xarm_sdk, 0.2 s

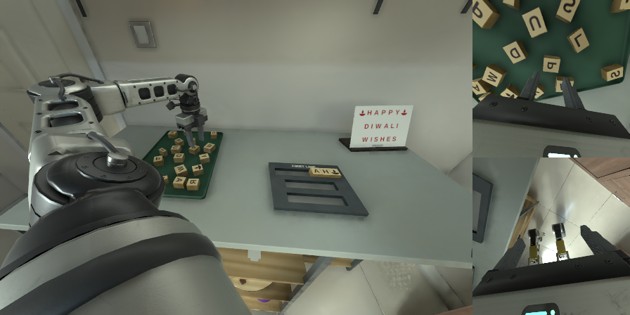R 386 -116 184, 0 0 -100, 0 -100 0, 110. L 304 596 64, 1 0 -100, 94 33 1, 44. Base. Head 52 37. Camera 93 68 395, 49 63 -61, 79 -62 0
right.set_servo_cartesian([386.4, -115.6, 184.2, -180.0, 0.0, -0.2])
right.set_gripper_position(850)
left.set_servo_cartesian([303.9, 596.5, 64.1, 179.6, 0.0, 109.1])
left.set_gripper_position(343)
base.move(0.0, 0.0, 0.0)
head.move(51.9, 37.3)

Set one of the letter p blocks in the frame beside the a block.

right.set_servo_cartesian([386.5, -115.7, 184.1, -180.0, 0.0, -0.2])
left.set_servo_cartesian([294.9, 610.9, 57.8, 180.1, -0.2, 114.9])
